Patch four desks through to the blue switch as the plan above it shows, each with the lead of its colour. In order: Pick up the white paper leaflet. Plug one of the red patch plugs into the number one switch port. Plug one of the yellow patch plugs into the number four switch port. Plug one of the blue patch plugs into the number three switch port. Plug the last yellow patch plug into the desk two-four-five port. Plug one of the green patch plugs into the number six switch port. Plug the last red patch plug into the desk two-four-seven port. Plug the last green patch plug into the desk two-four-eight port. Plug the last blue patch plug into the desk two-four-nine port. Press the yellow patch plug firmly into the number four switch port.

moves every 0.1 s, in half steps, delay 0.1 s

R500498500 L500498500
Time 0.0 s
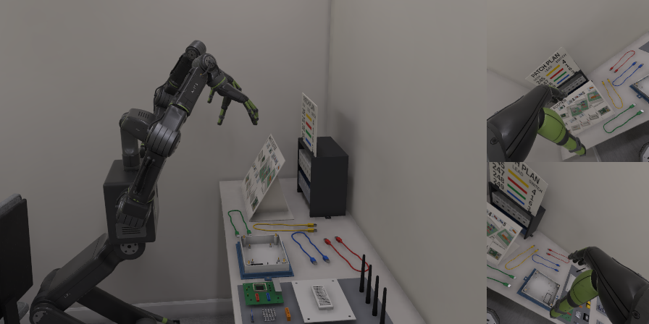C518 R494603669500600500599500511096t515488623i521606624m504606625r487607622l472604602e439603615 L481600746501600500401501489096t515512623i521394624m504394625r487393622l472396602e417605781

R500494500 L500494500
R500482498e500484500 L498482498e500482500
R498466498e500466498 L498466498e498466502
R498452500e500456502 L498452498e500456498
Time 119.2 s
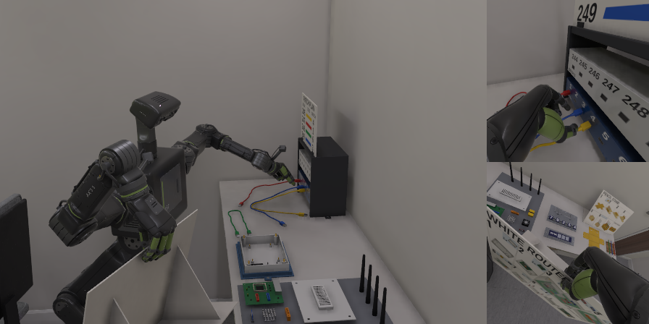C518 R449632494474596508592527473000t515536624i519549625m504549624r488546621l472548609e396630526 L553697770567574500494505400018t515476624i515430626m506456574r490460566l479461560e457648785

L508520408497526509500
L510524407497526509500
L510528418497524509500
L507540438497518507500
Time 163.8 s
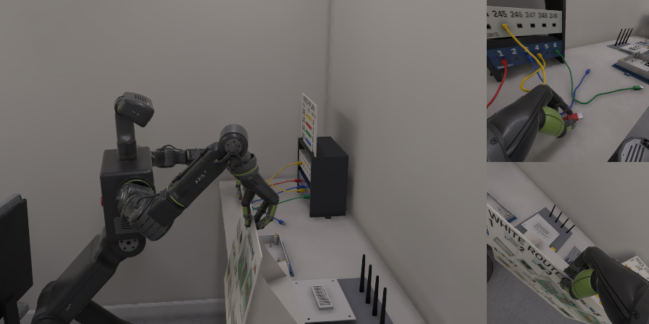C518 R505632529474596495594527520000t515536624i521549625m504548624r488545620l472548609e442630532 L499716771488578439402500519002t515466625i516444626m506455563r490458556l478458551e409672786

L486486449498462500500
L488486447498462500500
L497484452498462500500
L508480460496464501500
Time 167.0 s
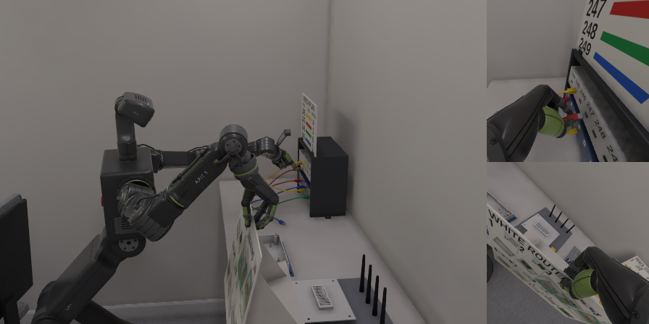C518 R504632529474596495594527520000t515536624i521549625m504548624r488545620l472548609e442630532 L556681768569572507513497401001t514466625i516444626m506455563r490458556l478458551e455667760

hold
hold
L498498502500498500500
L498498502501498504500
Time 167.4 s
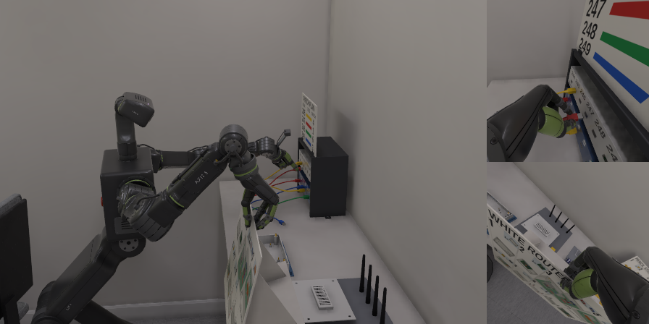C518 R504632529474596495594527520000t515536624i521549625m504548624r488545620l472548609e442630532 L556681768570571507513497401001t514466625i516444626m506455563r490458556l478458551e455667760

L500496500499496508500
L502496502498494512500
L507496503496492515500
L505498503496494511500
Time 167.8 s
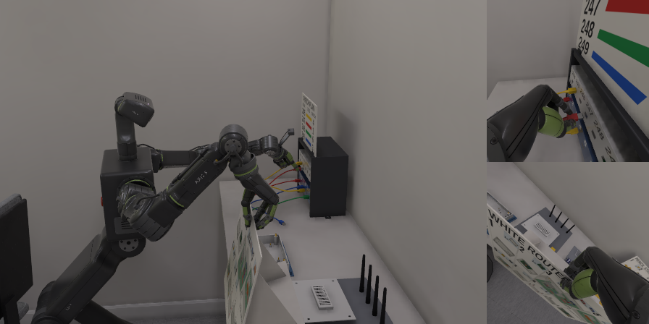C518 R504632529474596495594527520000t515536624i521549625m504548624r488545620l472548609e442630532 L557681768563577509518497402001t514466625i516444626m506455563r490458556l478458551e459663755

L502498502497496507500
hold
hold
hold
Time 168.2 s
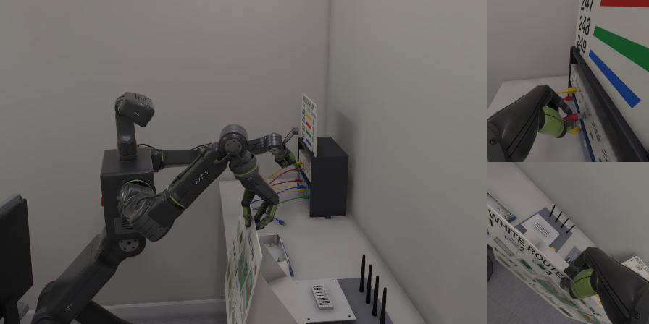C518 R505632529474596495594527520000t515536624i521549625m504548624r488545620l472548609e442630532 L557681768560579509520497402001t514466625i516444626m506455563r490458556l478458551e460662753

hold
hold
hold
hold
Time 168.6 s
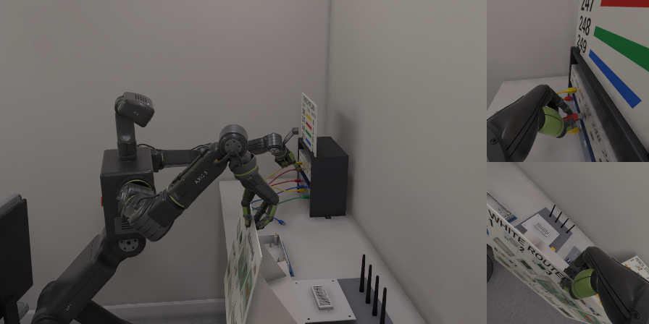C518 R505632529474596495594527520000t515536624i521549625m504548624r488545620l472548609e442630532 L557681768560579509520497402001t514466625i516444626m506455563r490458556l478458551e460662753

hold
L498496502500500502500
L500496502
L504496501
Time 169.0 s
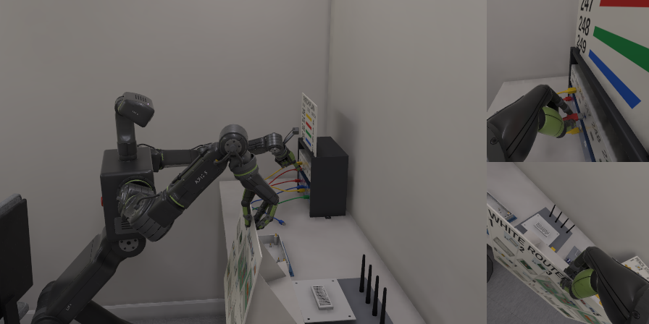C518 R504632529474596495594527520000t515536624i521549625m504548624r488545620l472548609e442630532 L558680768560580510520497402001t514466625i516444626m506455563r490458556l478458551e460662753

L506498501
L504498501
L504498501
L504498501
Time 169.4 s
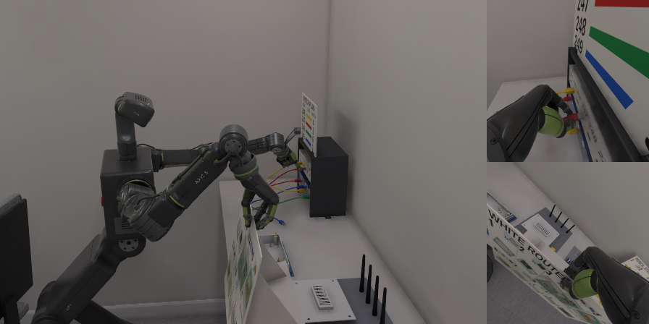C518 R504632529474596495594527520000t515536624i521549625m504548624r488545620l472548609e442630532 L559681768559580510520497402001t514466625i516444626m506455563r490458556l478458551e462661751

L504498499
L506498499
L508498499
L508498499t507467485r499499500
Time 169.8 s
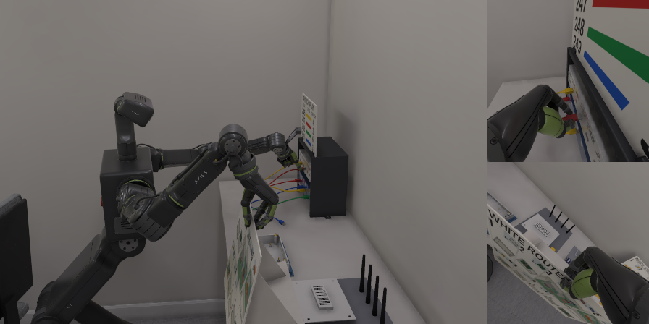C518 R504632529474596495594527520000t515536624i521549625m504548624r488545620l472548609e442630532 L560680768559580510520497402001t513465624i516443626m506455563r490458556l478458551e463660749

L508500497
L508500497
L510498497
L512498496
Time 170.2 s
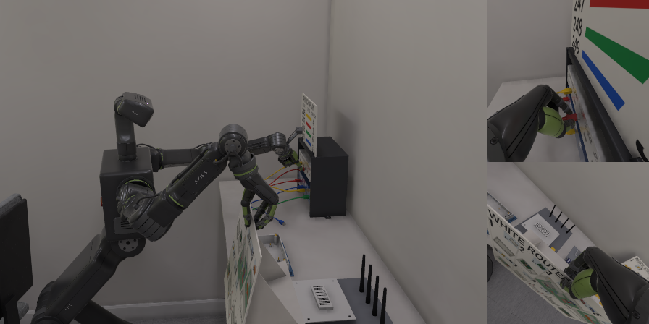C518 R504632529474596495594527520000t515536624i521549625m504548624r488545620l472548609e442630532 L561680768559580510520497402001t513465624i516443626m506455563r489457556l478458551e463660748

L500500502500500500500
L498500500500502500500
hold
L500500498
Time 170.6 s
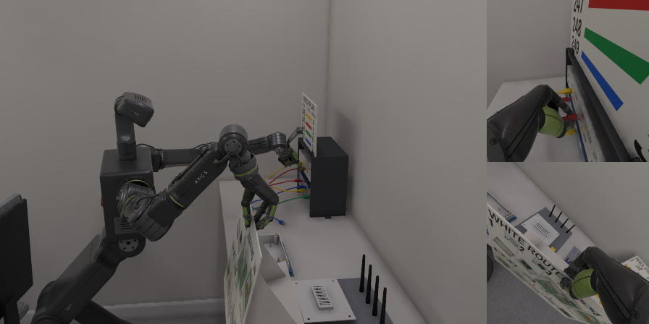C518 R505632529474596495594527520000t515536624i521549625m504548624r488545620l472548609e442630532 L561680768559580510520498402001t513465624i516443626m506455563r489457556l478458551e463659748

hold
Lt508467486
L500500498500502498500t508465484i507535481
L503500495t509459478i509541475
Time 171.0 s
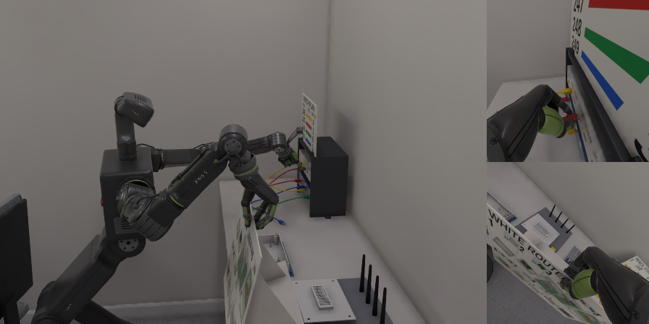C518 R504632529474596495594527520000t515536624i521549625m504548624r488545620l472548609e442630532 L561680768559580510520498402001t514465624i516443626m506455563r489457556l478458551e463660748

L507500493i510541474
L515498492
L523498491i510542474
L527500490
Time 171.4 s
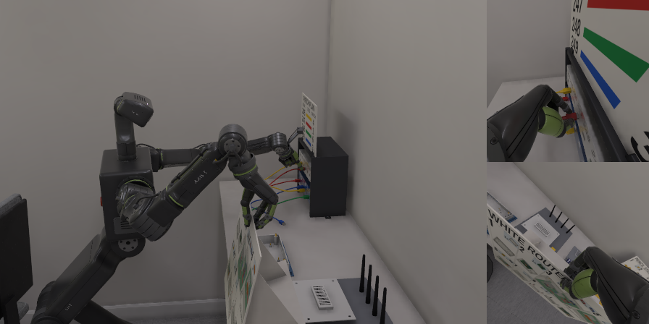C518 R504632529474596495594527520000t515536624i521549625m504548624r488545620l472548609e442630532 L562680767559580510520497402000t512463624i515441627m506455563r489457556l478458551e464659747

L529502492t511464481i510545473
L525500490
L517500489t510465480i510547472
L507502495
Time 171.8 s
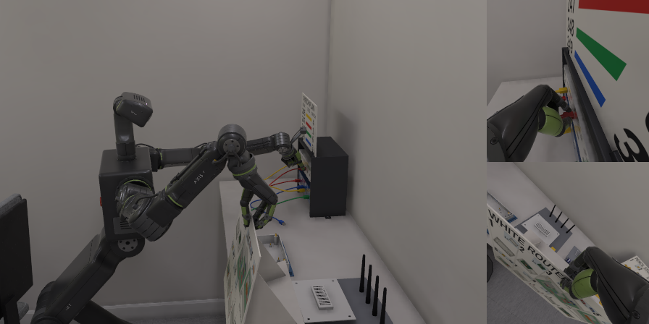C518 R504632529474596495594527520000t515536624i521549625m504548624r488545620l472548609e442630532 L564680766558580511521498402000t509458622i515437627m506455563r489457556l478458551e466657742

L498502500
L492502503
L488502504
L488500502
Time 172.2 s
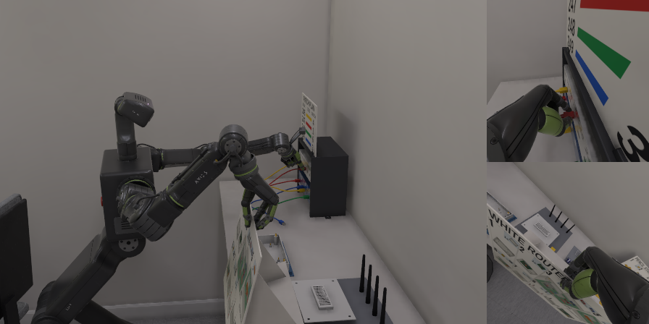C518 R505632528474596495594527520000t515536624i521549625m504548624r488545620l472548609e442630532 L563680766560580510520498402000t510458622i516437627m506455562r489457556l478458551e465659746

L490500501
hold
hold
L496498503t507471484i507543478
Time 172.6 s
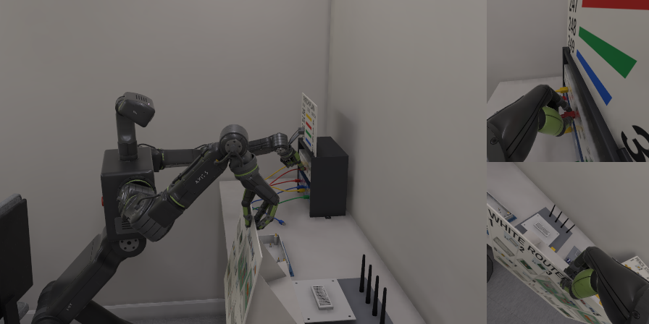C518 R505632528474596495594527520000t515536624i521549625m504548624r488545620l472548609e442630532 L563680767560580510519497402000t511458622i516437627m506455562r489457556l478458551e464660747

Lt502487495i502519494
L496498503t500501500i500499500
Lt501502500i500497500
L496500503t501503500i500495500
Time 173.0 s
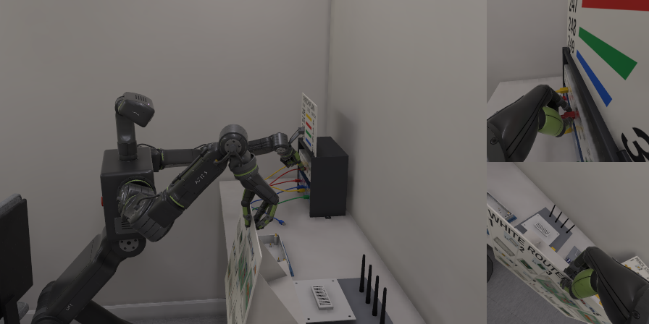C518 R504632529474596495594527520000t515536624i521549625m504548624r488545620l472548609e442630532 L563680767560580509519497402000t511460623i516436628m506455562r489457556l478458551e464659747

Lt502514501i499490498m500501504r500502503l500501503
L492492503t503517501i499493498r501503504
L488484502t503512501i499498498m500502508r500500505l501502506
L482474499t502504501m500501507r500500503l501501503
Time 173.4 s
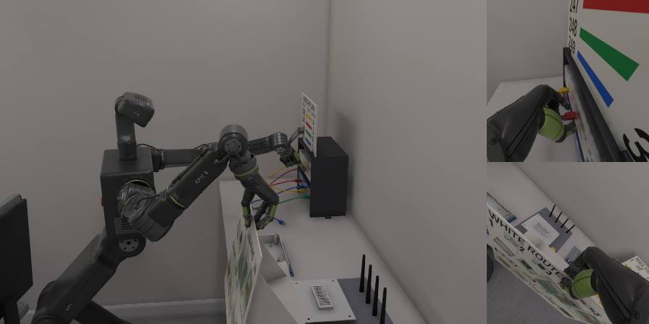C518 R505632529474596495594527520000t515536624i521549625m504548624r488545620l472548609e442630532 L562680767559580509519497402018t513475624i515428626m506456566r490460559l478459554e464659747

L475466498i500502500m500500506r500500502l500500503
L471466494500504500500i500502500r500500502l500500502
L468472491500510500500r500500502
L467488483500518500500m500499501r500500502
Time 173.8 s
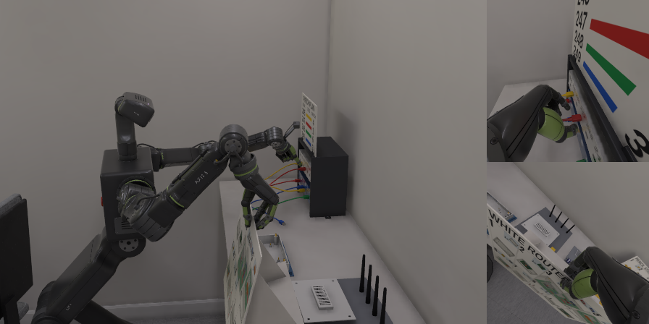C518 R504632529474596495594527520000t515536624i521549625m504548624r488545620l472548609e442630532 L557672765560580508516498401018t515476625i515430625m506457573r490459563l478460558e461659753

L464502475500528500500r500500502l501500501e465520548
L461510469500534500500r500500502
L459516468500536500500m500500501
L460518465500538500500r500501501l500501501
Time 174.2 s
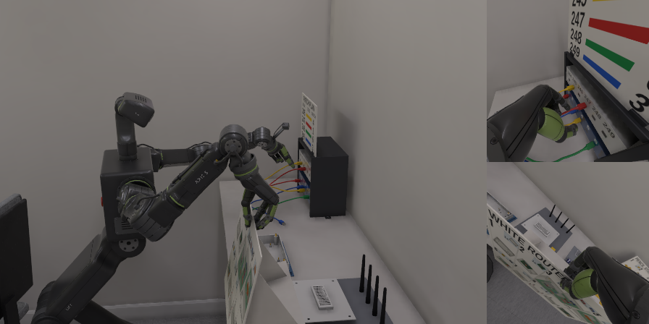C518 R504632529474596495594527520000t515536624i521549625m504548624r488545620l472548609e442630532 L549674758560579494493498400018t515476625i515430625m506456574r490459565l479460559e452665764

L460518465500538500500
L461516467498538500500
L463518467498538500500
L463516467500538500500
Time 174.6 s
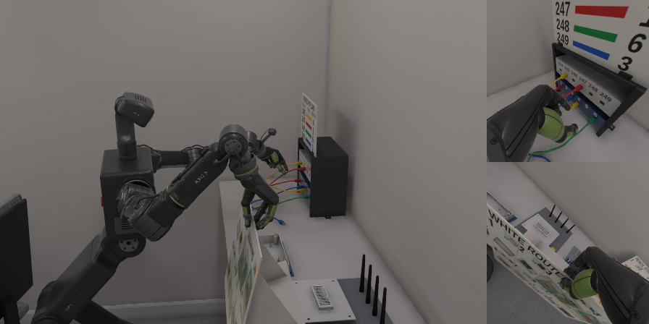C518 R504632529474596495594527520000t515536624i521549625m504548624r488545620l472548609e442630532 L542678751557579479468498405018t515476625i515430625m507457574r490460566l478461560e444669770

L462518465500538500500e456510529
L462518465500538500500e456504529
L463516467498536500500
L463516467498536500500
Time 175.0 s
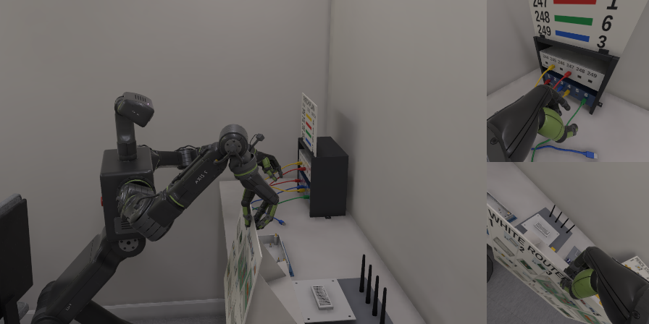C518 R504632529474596495594527520000t515536624i521549625m504548624r488545620l472548609e442630532 L534682742549580464443499418018t515476625i515430625m507457574r490460566l478461560e435672776

L462516465500538500500
L463516467500538498500
L463516467498538498500
L462518465498538500500
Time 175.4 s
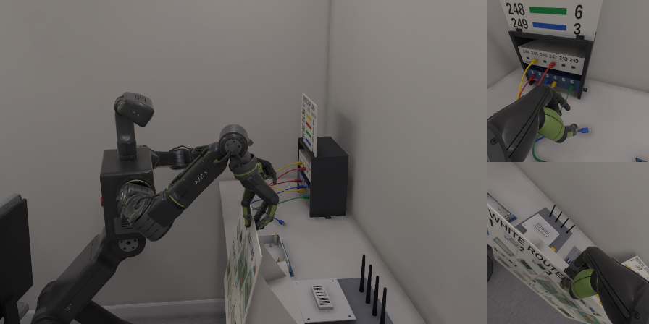C518 R504632529474596495594527520000t515536624i521549625m504548624r488545620l472548609e442630532 L525687733536579451420499440018t515476625i515430625m507457574r490460566l478461560e425673781

L462518465500538500500
L464516465500536498500
L465516467498536500500
L464516465498538500500
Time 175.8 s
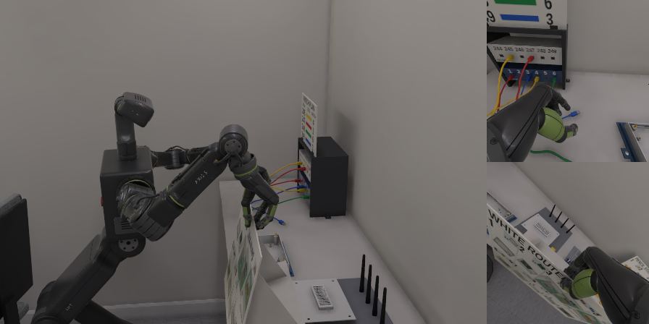C518 R504632529474596495594527520000t515536624i521549625m504548624r488545620l472548609e442630532 L517690726523579443408499461018t515476625i515430625m507457574r490460566l478461560e421674783

L464518465500538500500
L464518465500538498500
L464516465498538498500
L464516465498536500500
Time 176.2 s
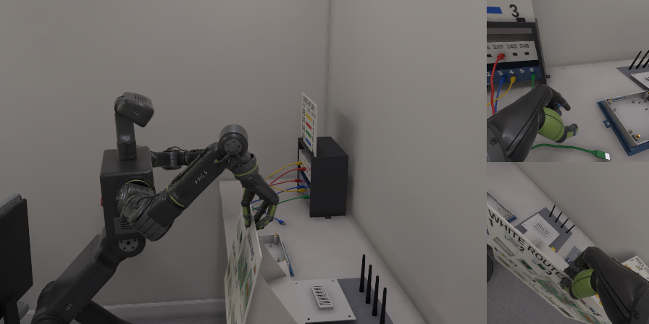C518 R504632529474596495594527520000t515536624i521549625m504548624r488545620l472548609e442630532 L508695716504579439400500493018t515476625i515430625m507457574r490460566l478461560e418675783

L464516465500536500500
L464518463500538500500
L464518463498538500500e509506495
L467522467498534500500e511510492
